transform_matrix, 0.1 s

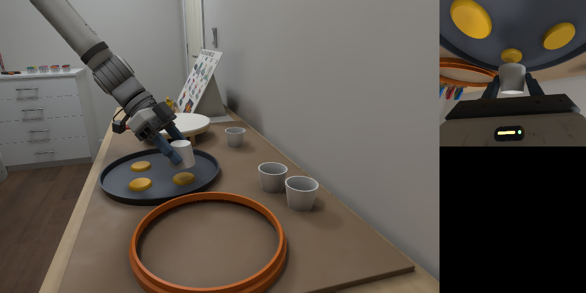R 672 87 79, 64 -20 -74, 23 97 -6, 55. Camera 787 -482 316, -5 93 -36, 100 4 -3
matrix: -0.731 0.235 0.641 0.672 0.138 0.970 -0.198 0.087 -0.668 -0.056 -0.742 0.079; gripper: 0.055

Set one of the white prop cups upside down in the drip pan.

matrix: -0.731 0.235 0.641 0.673 0.138 0.970 -0.198 0.086 -0.668 -0.056 -0.742 0.069; gripper: 0.053
